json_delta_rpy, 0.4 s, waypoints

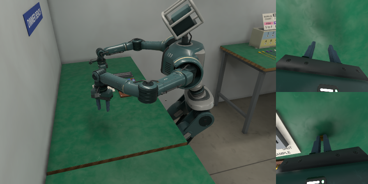R 611 -289 817, 0 -1 -100, 33 -94 1, 10. L 508 276 893, 1 0 -100, 96 -29 1, 44. Base. Camera 281 1246 1560, 3 -86 -50, -100 -2 -2

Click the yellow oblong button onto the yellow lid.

{"right": {"position": {"x": -5.0, "y": 2.7, "z": 20.0}, "grip": 0.05}, "base": {"forward": 0.0, "left": -0.1, "turn_left": 0.0}}
